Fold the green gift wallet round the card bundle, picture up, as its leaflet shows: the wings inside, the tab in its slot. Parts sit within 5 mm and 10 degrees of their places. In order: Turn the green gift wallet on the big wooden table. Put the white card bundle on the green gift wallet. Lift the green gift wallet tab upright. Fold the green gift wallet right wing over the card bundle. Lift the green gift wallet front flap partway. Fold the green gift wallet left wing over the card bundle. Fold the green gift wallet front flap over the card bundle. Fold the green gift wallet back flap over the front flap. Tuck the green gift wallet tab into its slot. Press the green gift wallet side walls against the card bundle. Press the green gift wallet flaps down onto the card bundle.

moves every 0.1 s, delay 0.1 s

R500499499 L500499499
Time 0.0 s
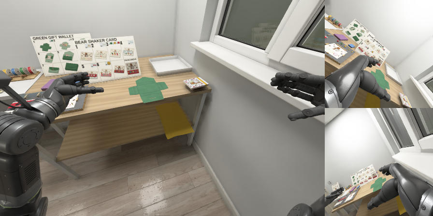C543 R575543307406521527520470593096t515488623i521606624m504606625r487607622l472604602e602616251 L441552338569516570570506429096t515512623i521394624m504394625r487393622l472396602e400616258 E500533

R500497499e502497496 L500497499
R499491498e507491490 L500491498e508496501
R499484497501500500500e509483484 L499483497501500500500e514491501
R500478497e509476482 L499477497e516485500
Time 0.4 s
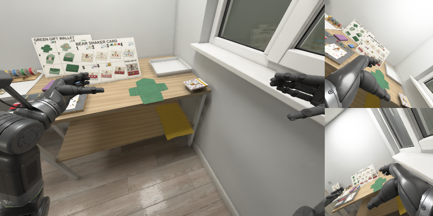C543 R575543307406521527520470593096t515488623i521606624m504606625r487607622l472604602e604617250 L441552339569516570570506429096t515512623i521394624m504394625r487393622l472396602e401617259 E500533

R500473498e509471484 L499473498e514479501
R500470498e510469487 L500471499e513476503
R499474499e507471489 L500474500e511477500
R499477500e503474490 L500477500e510479497
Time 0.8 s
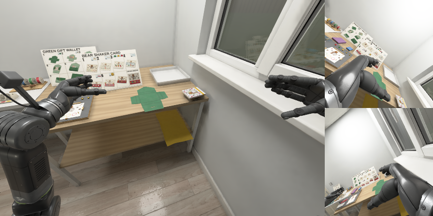C540 R575543313406521527520469593096t515488623i521606624m504606625r487607622l472604602e608616250 L441552344569515570570507429096t515512623i521394624m504394625r487393622l472396602e407620266 E500533

R499477500e503474491 L499477500e510479497
R500476500e504474491 L499476500e509478498
R500478500e502475491 L499479500e508479496
R499478500e502475492 L499479500e508479496
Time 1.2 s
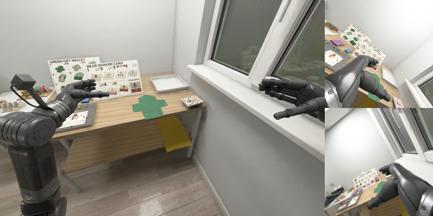C537 R575544318406521527520469593096t515488623i521606624m504606625r487607622l472604602e609616252 L441553349569515571570507429096t515512623i521394624m504394625r487393622l472396602e411622270 E500533

R499478500e502475493 L499478500e508479497
R499479501e502475493 L499479500e508479497
R500479501e502476493 L500480501e508480497
R499478501e503475493 L499479501e509479498
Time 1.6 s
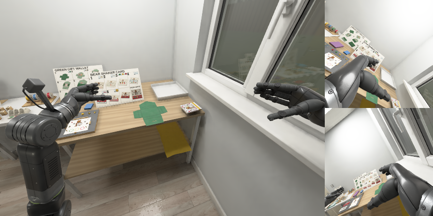C536 R575546323406521527520469593096t515488623i521606624m504606625r487607622l472604602e610616253 L440555353569516571570507429096t515512623i521394624m504394625r487393622l472396602e414624273 E500533

R499478501e505474492 L499478501e510479500
R499480501e504476492 L499481500e510481499
R499485500e502480491 L499486500e511484496
R499491500499500500500e501486491 L499492500499500500500e511490495
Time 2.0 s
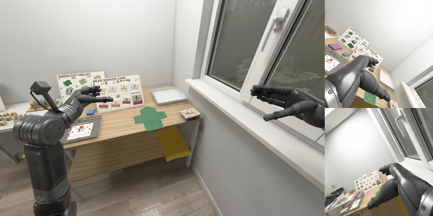C535 R575547326406521527520469593096t515488623i521606624m504606625r487607622l472604602e612615252 L441556356569516571570507429096t515512623i521394624m504394625r487393622l472396602e418625275 E500533

Re501493494 Le508496498
hold
hold
hold
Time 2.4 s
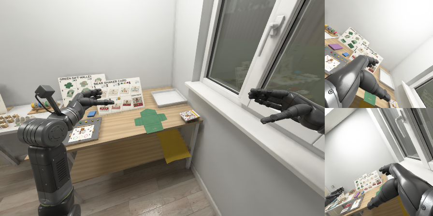C534 R575550326406521527520470593096t515488623i521606624m504606625r487607622l472604602e612615250 L440559357569516570570506429096t515512623i521394624m504394625r487393622l472396602e421626274 E500533

hold
R498508499501501496500 L503506498502502503500
R496518499502503491500 L506515495503505507500
R494530499502504486500 L509525493505508510500
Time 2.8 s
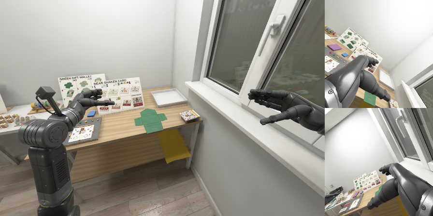C534 R574552326407524528520469593096t515488623i521606624m504606625r487607622l472604602e612615250 L441560357570517569569509428096t515512623i521394624m504394625r487393622l472396602e421626274 E500533

R492536499503505483500 L511528491506510513500
R491540499503505482500 L513531490506511514500
R491541500503506481500 L513530490506511514500
R492541500503506480500 L512531491507512514500
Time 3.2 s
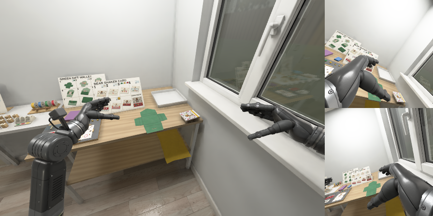C534 R572568327417543535518460590096t515488623i521606624m504606625r487607622l472604602e609620243 L447572353575525561555527421096t515512623i521394624m504394625r487393622l472396602e416631261 E500533

R492540500503506481500 L512529492507512514500
R491540500503505481500 L512529492506511515500
R491540500503506481500 L513528492506511515500
R491540500503506481500 L513528493506511514500
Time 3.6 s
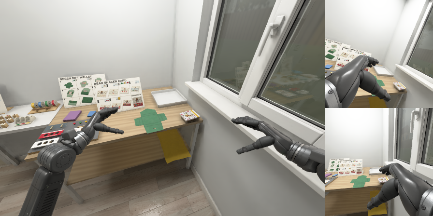C534 R569585327435562544513452587096t515488623i521606624m504606625r487607622l472604602e604625233 L452585349578536552535544417096t515512623i521394624m504394625r487393622l472396602e407630248 E500533

R491541501503506481500 L513528493507511514500
R492542501503506480500 L512528493507511515500
R492541501502506481500 L513527492506511515500
R491542501502506481500e472512479 L513527492506512514500
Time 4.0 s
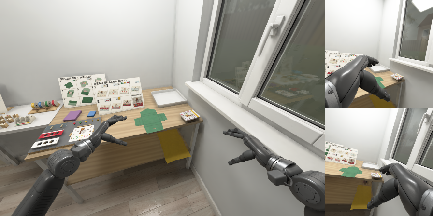C534 R567603327458575552507446584096t515488623i521606624m504606625r487607622l472604602e598629223 L458597346576548544511557418096t515512623i521394624m504394625r487393622l472396602e395625242 E500533

R491543501503505481500e468513478 L514527492506512514500
R491544501503505481500e465511476 L513527493506511515500
R492542501503505482500e466508478 L513527493506511515500
R494534501502505485500e471506482 L513528493506511515500
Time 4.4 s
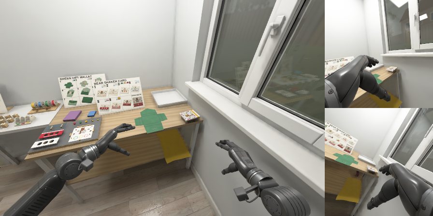C534 R564621328483580557498442581096t515488623i521606624m504606625r487607622l472604602e586634214 L463609342571560536486563424096t515512623i521394624m504394625r487393622l472396602e385615243 E500533

R496525500501504489500e478504488 L514528492506511514500
R498513500e488502493 L515528492507511514500
Re495501498 L515529492507511515500
R501500501500500500500 L516530492506512515500
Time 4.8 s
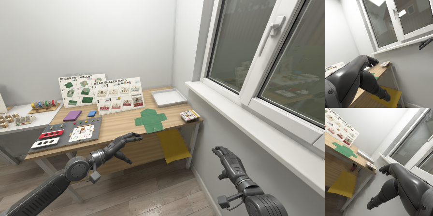C534 R563630328496581559494441580096t515488623i521606624m504606625r487607622l472604602e576635209 L469621338563570532462565434096t515512623i521394624m504394625r487393622l472396602e381610246 E500533

L517530491506512515500
L516531491506511515500
R500500501 L516530491506510514500
L513526492505509512500
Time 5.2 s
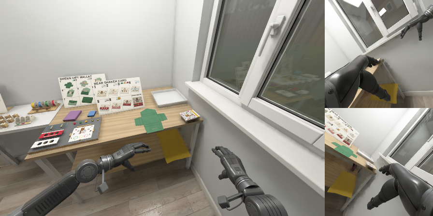C534 R563630328496581559494441580096t515488623i521606624m504606625r487607622l472604602e576635209 L474634334552580529439559448096t515512623i521394624m504394625r487393622l472396602e383611250 E500533

L510519494504507509500
L505509498
L502503500
hold
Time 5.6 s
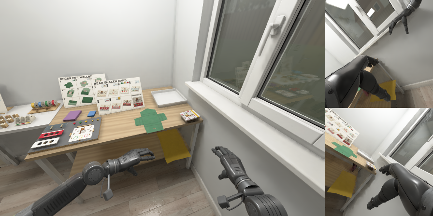C534 R563630328496581559494441580096t515488623i521606624m504606625r487607622l472604602e576635209 L478641332546584529429555456096t515512623i521394624m504394625r487393622l472396602e386613252 E500533

hold
hold
hold
R501500502
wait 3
L500499501 B502501500
B506504500
